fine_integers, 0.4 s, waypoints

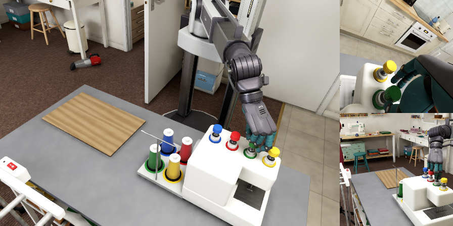R 630 489 276, 2 -1 -100, 45 89 0, 35, tips 15 23 122, 24 72 123, 6 73 122, -9 31 78, -18 32 69. Base. Camera 1201 523 798, -65 -39 -65, -56 82 6
63042,48928,27588,7265,30380,-43,3479,1493,2274,12193,2398,7250,12267,575,7255,12243,-851,3137,7782,-1775,3191,6949,0,0,0

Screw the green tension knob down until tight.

62877,48945,27514,-4272,31057,12,3548,1503,2209,12158,2393,7188,12265,572,7201,12237,-866,3027,7626,-1762,3220,7060,-12,12,12
